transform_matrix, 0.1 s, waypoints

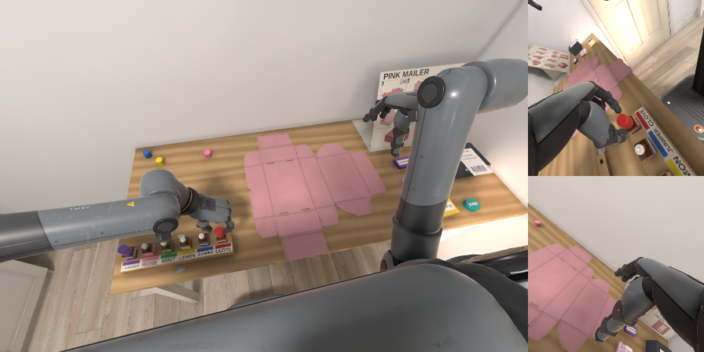R 436 -382 321, 0 0 -100, 100 0 0, 96, tips 17 -13 122, 29 106 123, 6 107 125, -18 107 121. L 370 65 106, 0 10 -100, 6 99 10, 18, tips 16 -22 123, 26 -70 125, 6 -44 75, -13 -40 66. Base. Camera 120 -15 711, 54 -12 -83, -21 -98 0
right matrix: 0.000 1.000 -0.001 0.436 1.000 0.000 0.001 -0.382 0.001 -0.001 -1.000 0.321; gripper: 0.096; thumb: 0.017 -0.013 0.122; index: 0.029 0.106 0.123; middle: 0.006 0.107 0.125; ring: -0.018 0.107 0.121
left matrix: -0.998 0.060 -0.002 0.370 0.060 0.994 0.096 0.065 0.007 0.096 -0.995 0.106; gripper: 0.018; thumb: 0.016 -0.022 0.123; index: 0.026 -0.070 0.125; middle: 0.006 -0.044 0.075; ring: -0.013 -0.040 0.066
base: 0.000 0.000 0.000

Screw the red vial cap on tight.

right matrix: 0.000 1.000 0.000 0.436 1.000 0.000 0.000 -0.382 0.000 0.000 -1.000 0.320
left matrix: -0.982 -0.188 -0.016 0.369 -0.189 0.978 0.091 0.067 -0.001 0.092 -0.996 0.106; index: 0.025 -0.069 0.125
